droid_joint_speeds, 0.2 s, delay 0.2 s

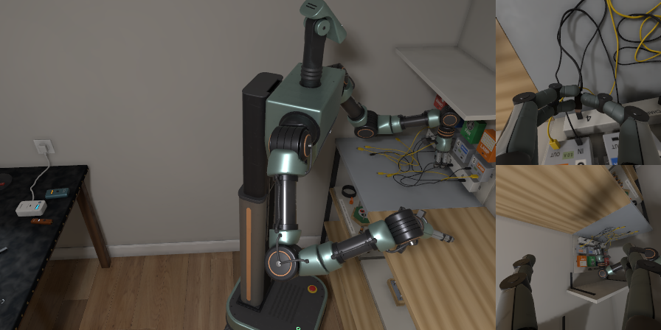R joints 11 41 122 86 -80 -127, 476 -176 286, 30 76 -58, -93 36 0, 126, tips 0 -75 146, 12 74 147, -12 74 147. L joints 24 28 89 27 -109 -81, 534 410 122, 8 2 -100, -17 99 0, 4, tips 0 12 129, 12 -7 131, -12 -11 130. Torso joints 799. Base. Camera 324 -1097 1096, -32 73 -60, 91 40 0

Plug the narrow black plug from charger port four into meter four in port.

[0.00, 0.01, 0.00, 0.01, 0.01, 0.00, 0.00, 0.000, 0.000, 0.000, 0.000, 0.000, 0.000, 0.000, 0.000, 0.000, 0.31, 0.19, -0.74, -0.01, 0.36, 0.02, 1.00, 0.000, 0.000, 0.000, 0.000, 0.000, 0.000, 0.000, 0.000, 0.000, 0.000, 0.000, 0.000, 0.00]
